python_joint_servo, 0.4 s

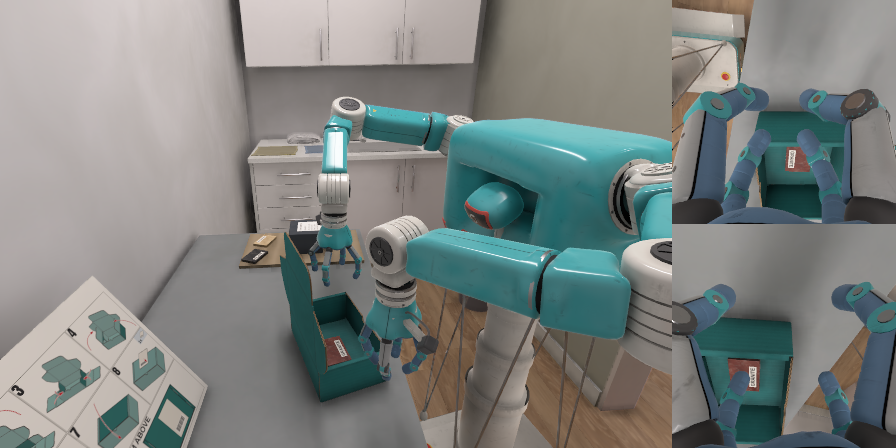R joints 97 42 -101 99 99 -64 -71, 449 -124 915, 1 1 -100, -81 59 0, 92, tips 0 -53 123, 52 0 123, 0 53 123, -53 0 123. L joints 78 56 -76 106 -91 83 116, 447 214 937, 0 0 -100, 63 77 0, 36, tips 0 25 123, 24 0 123, 0 -25 123, -25 0 123. Torso joints 457. Base. Camera 647 620 1374, -24 -89 -40, -96 27 -1
right.servo_j([1.691, 0.728, -1.757, 1.728, 1.722, -1.119, -1.248])
right.gripper.move(0.092)
right.move_thumb(0.000, -0.053, 0.123)
right.move_index(0.052, 0.000, 0.123)
right.move_middle(0.000, 0.053, 0.123)
right.move_ring(-0.053, 0.000, 0.123)
left.servo_j([1.357, 0.986, -1.326, 1.847, -1.597, 1.442, 2.020])
left.gripper.move(0.036)
left.move_thumb(0.000, 0.025, 0.123)
left.move_index(0.024, 0.000, 0.123)
left.move_middle(0.000, -0.025, 0.123)
left.move_ring(-0.025, 0.000, 0.123)
torso.move(0.457)
base.move(0.000, 0.000, 0.000)

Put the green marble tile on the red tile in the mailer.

right.servo_j([1.653, 1.024, -1.802, 1.964, 1.637, -1.091, -1.352])
right.move_index(0.053, 0.000, 0.123)
left.servo_j([1.357, 0.985, -1.326, 1.847, -1.598, 1.442, 2.020])
left.move_index(0.025, 0.000, 0.123)
